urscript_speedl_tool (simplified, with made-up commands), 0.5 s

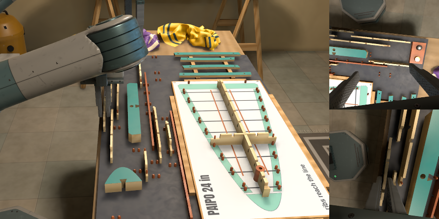R -166 700 1007, 0 100 0, 99 0 10, 14. L -89 515 1283, 0 100 0, -34 0 94, 128. Base. Camera 1620, 2 56 83, 100 -4 0

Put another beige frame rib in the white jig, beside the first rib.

right: speedl(in_tool([0.000, 0.000, -0.001, 0.00, 0.00, 0.00]), a=5)
right: rq_move(255)
left: speedl(in_tool([0.000, 0.000, 0.000, 0.00, 0.00, 0.00]), a=5)
left: rq_move(0)
set_base([0.000, 0.000, 0.000])
